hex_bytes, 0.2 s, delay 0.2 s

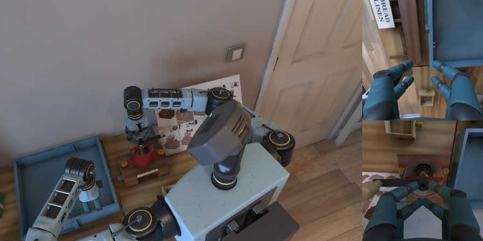R -150 1044 776, 2 100 -1, -92 1 -39, 14, tips 18 -14 129, 19 17 130, -19 5 126, -19 -5 126. L -290 1065 505, 0 100 0, -29 0 96, 36, tips 19 27 131, 19 -26 131, -19 -26 131, -19 26 131. Base. Camera 1274, 1 77 64, 100 -2 0

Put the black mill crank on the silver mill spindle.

7FF80185A7FD802839FFF800800800800800800800800800800800800800800800800800800AB8800800800800800800800800800800800800800800800
